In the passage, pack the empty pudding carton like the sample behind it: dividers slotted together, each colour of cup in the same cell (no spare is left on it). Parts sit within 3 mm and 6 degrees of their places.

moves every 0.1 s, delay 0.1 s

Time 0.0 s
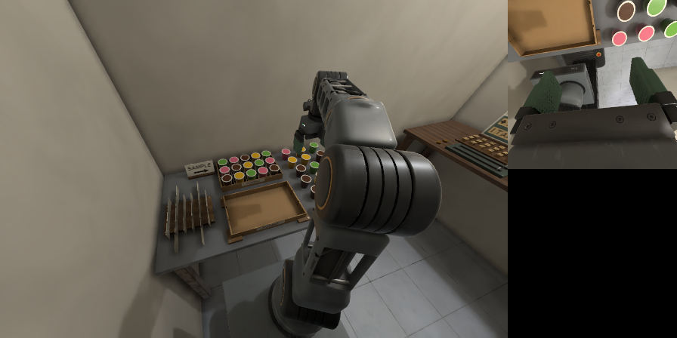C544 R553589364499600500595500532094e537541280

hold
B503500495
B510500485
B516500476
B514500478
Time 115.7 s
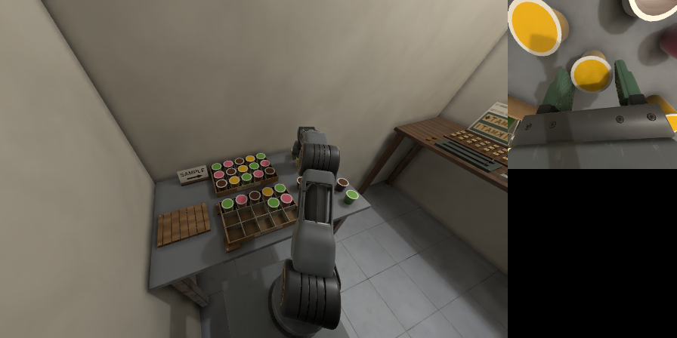C544 R569655426510597524591501458056e548579336

hold
R500500500500500500497
hold
R500500500500500500497
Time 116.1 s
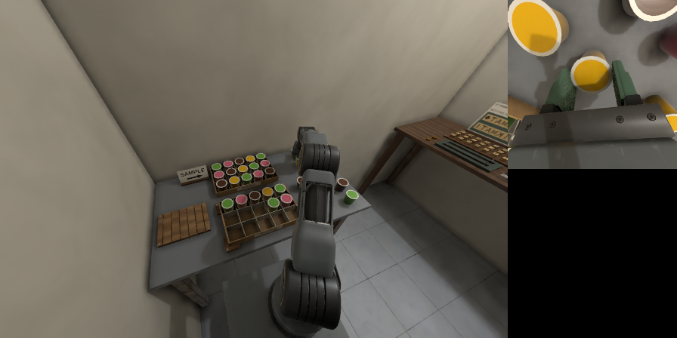C544 R569655426510597524591501458051e548579336

hold
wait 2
R500488500
R499474499
R496459495
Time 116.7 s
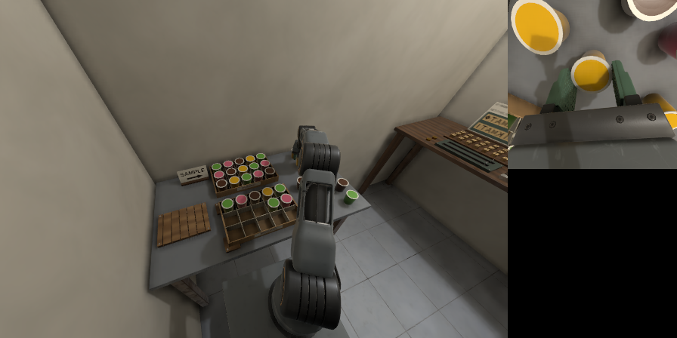C544 R569650426510597524591501458050e548577334

R491455488
R481463475
R472478462
R466491454
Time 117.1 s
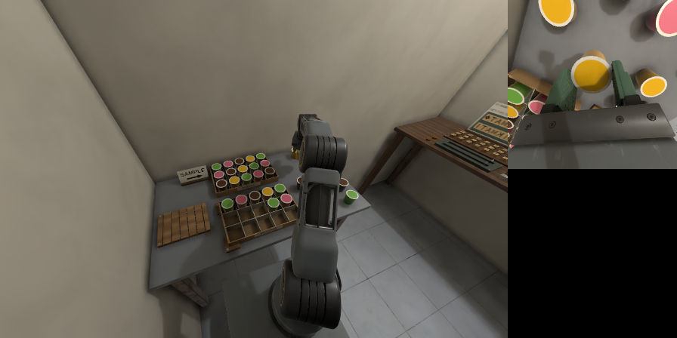C544 R562636417510597524591501458050e544563324

R465498453
R464501452
R464501452
R464501452
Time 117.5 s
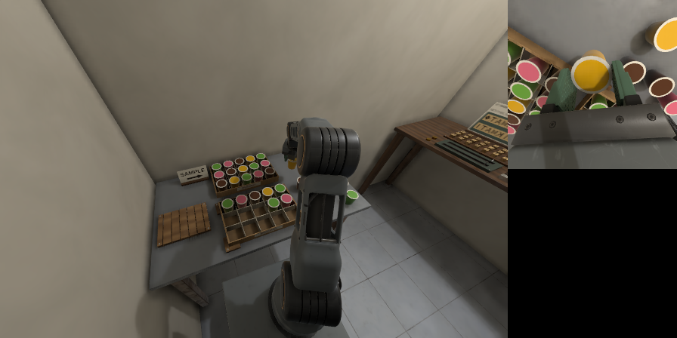C544 R547635398511596524591501458050e537551309

R464501452
R465501452
R465501452
R464502453
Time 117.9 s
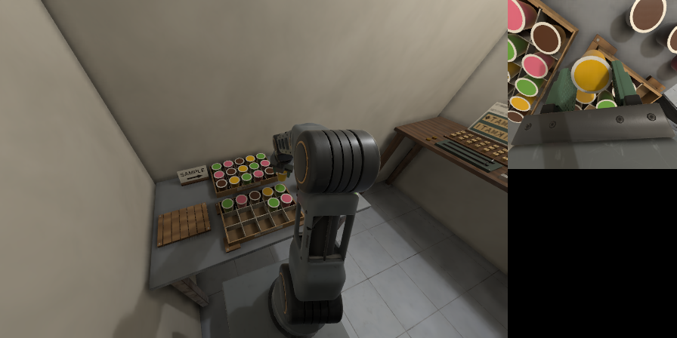C544 R533636378511596524591500458050e533544293

R464502453
R464501452
R465502453
R468508458
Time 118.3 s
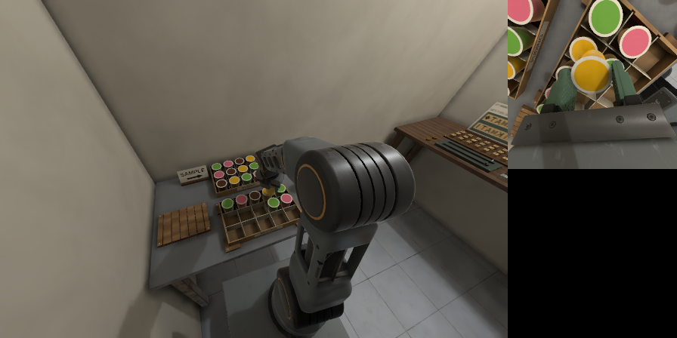C544 R518636358511596524590500457050e532540278

R473514464
R482519477
R492519490
R498514498
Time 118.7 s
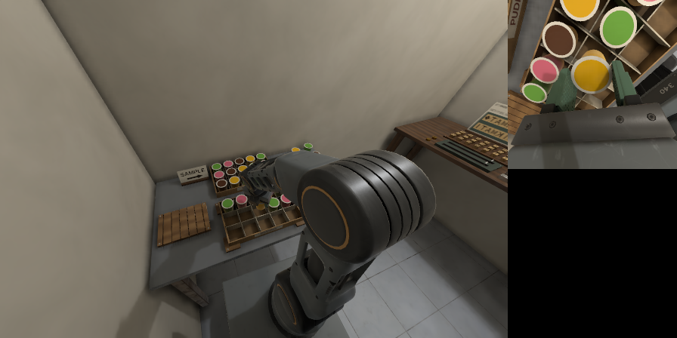C544 R510642348511596524590500457050e532540275

hold
hold
hold
hold
hold
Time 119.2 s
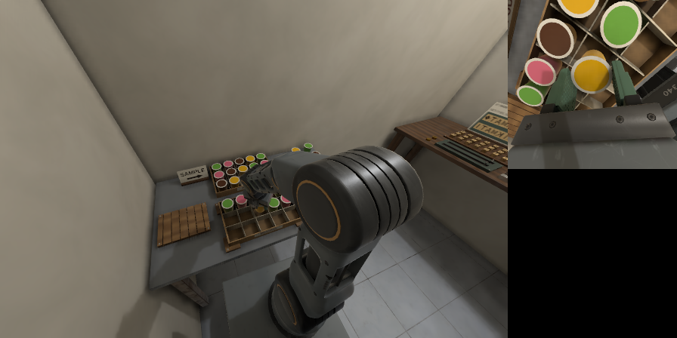C544 R510644348511597524590500457050e531540277

R500508501
R500516501
R500521500
R499519499
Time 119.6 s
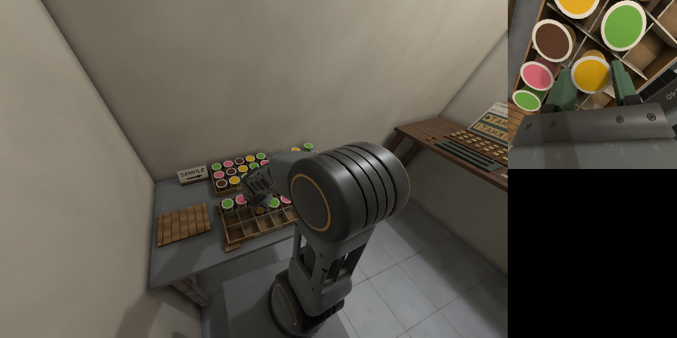C544 R510650348511597524590500457050e529541282

R500514499
R500510500500499500510
R500505500
R500502500500500500500
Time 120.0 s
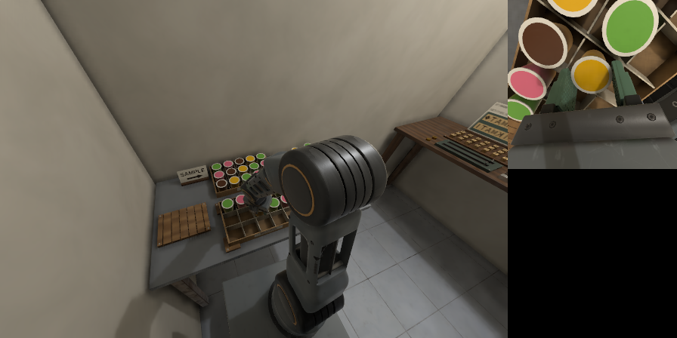C544 R510654348511597524591500458050e528542285

R500500500
hold
hold
hold
R500490500500500500504
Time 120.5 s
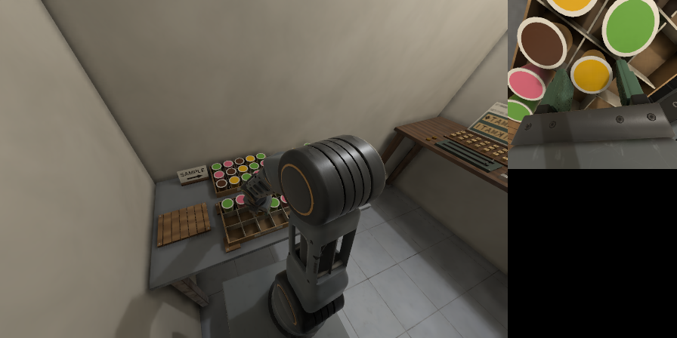C544 R510655348511597524591500458060e528542285

R502480501
R511475508498498500500
R523477516496496501500
R533487523495494501500
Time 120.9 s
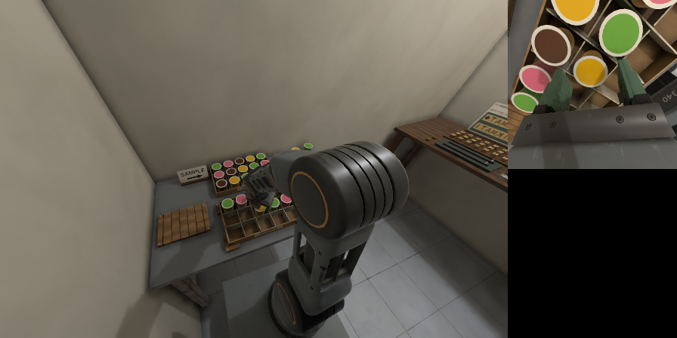C544 R515645351509597521592500460064e531541280

R539498527495492501500
R542504529494492501500
R543505530494492501500
R543504529494492501500
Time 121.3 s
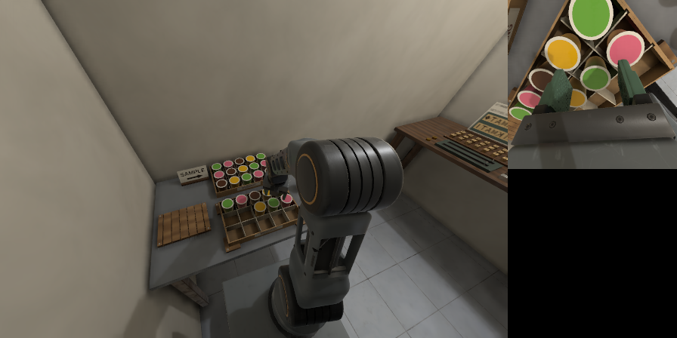C544 R532645363505599514596499471064e534543290

R543505530494491501500
R543505530494491501500
R542505530495492501500
R541504528495493501500
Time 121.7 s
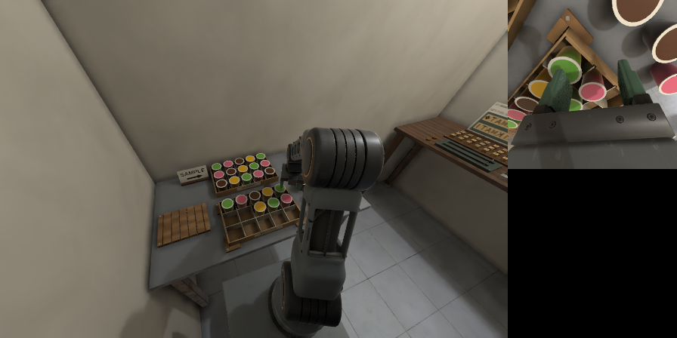C544 R550647375501600506599500483064e540548303

R537504525495493501500
R528503519496494501500
R519502513498496500500
R509501507
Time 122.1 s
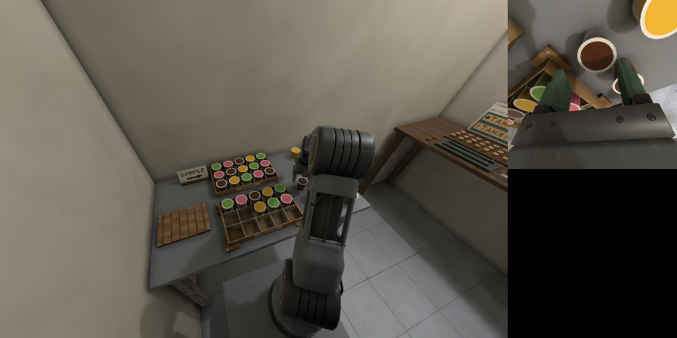C544 R562649383499600500600501491064e545554312

R503500502
R500500500500500500500
hold
R500501500500500500497
R500508500500500500496
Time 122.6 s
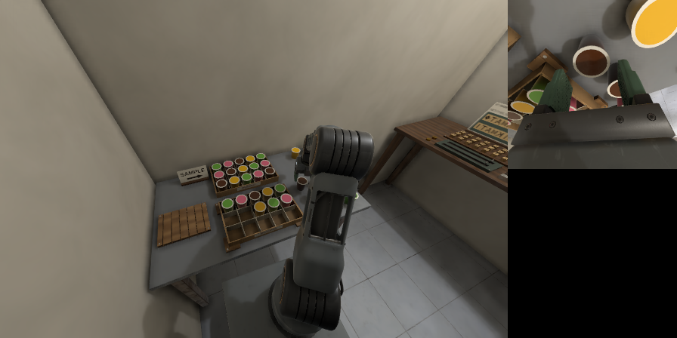C544 R563649384500600500600500492064e546554313

R500515500
R500519500
R500516500
R500509500
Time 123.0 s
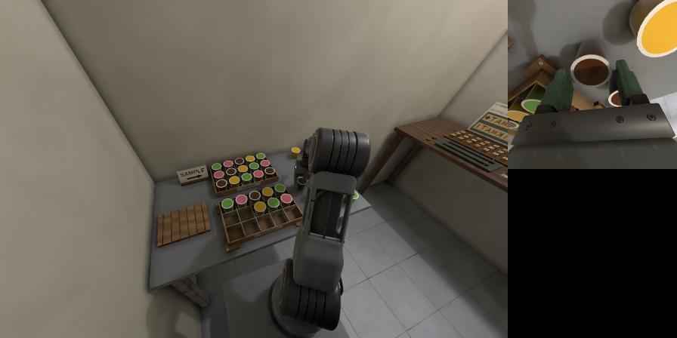C544 R563655384500600500600501492060e546556316

hold
hold
R500500500500500500497
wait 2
R500500500500500500496
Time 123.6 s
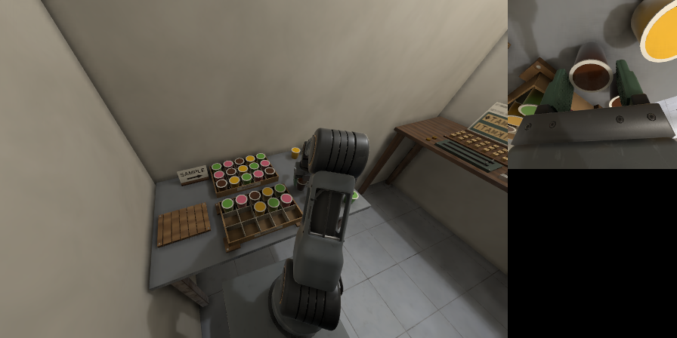C544 R563656384500600500600501492060e547557316

hold
R500500500500500500497
hold
R500500500500500500497
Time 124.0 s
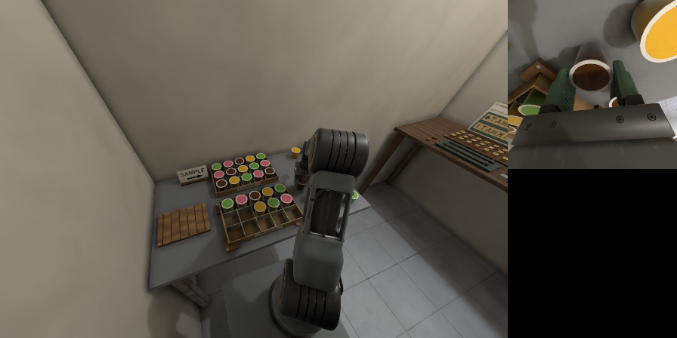C544 R563656384500600500600501492053e547557316

hold
R500500500500500500497
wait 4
R500488500
R499475499
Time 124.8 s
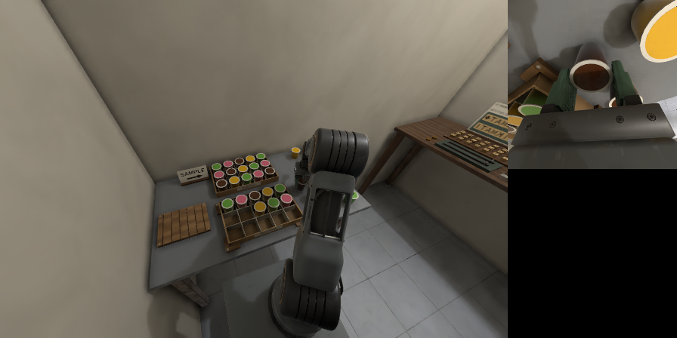C544 R563656384499600500600501492050e547557316

R497461498500501500500
R492454495
R480459487500503500500
R466471478500505500500
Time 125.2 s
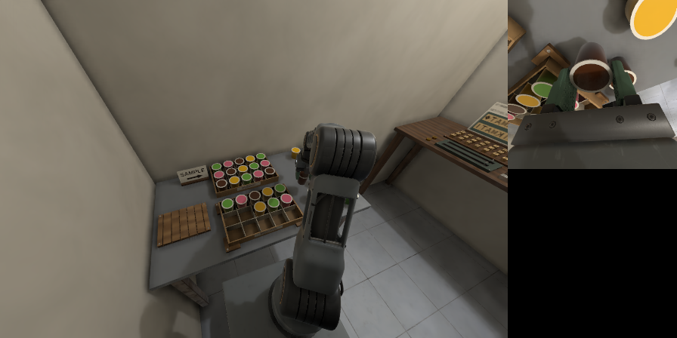C544 R561642383499600500600501491050e544552310

R456487473500507500500
R453497471500507500500
R452502470499507500500
R452502469499507500500
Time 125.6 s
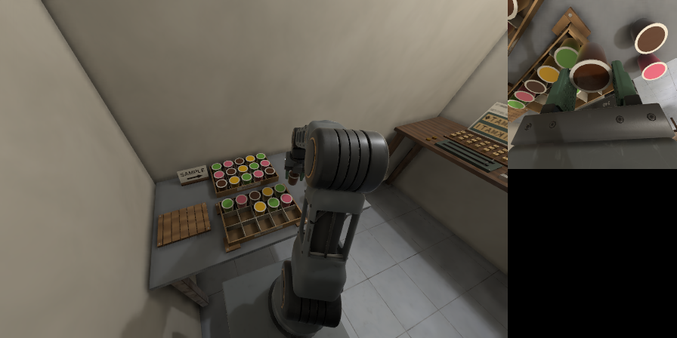C544 R545635373500600501598500482050e538545297

R452502470500507501500
R452502470500507501500
R451502470500507501500
R452502470500507500500
